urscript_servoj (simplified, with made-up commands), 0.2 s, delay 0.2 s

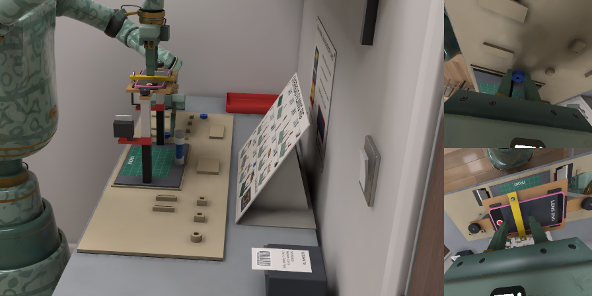R joints 129 8 -117 98 145 -80 99, 421 -3 296, 1 0 -100, 0 100 0, 44. L joints 56 53 -77 101 98 -68 -24, 434 197 36, 3 -40 -92, 100 9 0, 24. Torso joints 358. Base. Camera 655 -1549 741, -3 92 -39, 100 5 4
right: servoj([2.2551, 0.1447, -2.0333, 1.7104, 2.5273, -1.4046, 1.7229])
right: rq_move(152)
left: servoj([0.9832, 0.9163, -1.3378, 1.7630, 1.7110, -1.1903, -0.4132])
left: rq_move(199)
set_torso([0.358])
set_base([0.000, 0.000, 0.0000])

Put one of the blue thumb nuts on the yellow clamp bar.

right: servoj([2.3370, 0.3540, -2.0373, 1.8638, 2.5605, -1.4737, 1.6721])
right: rq_move(139)
left: servoj([1.1293, 0.9881, -1.3081, 1.9132, 1.8588, -1.3518, -0.2641])
left: rq_move(255)
set_base([0.000, 0.000, 0.0001])
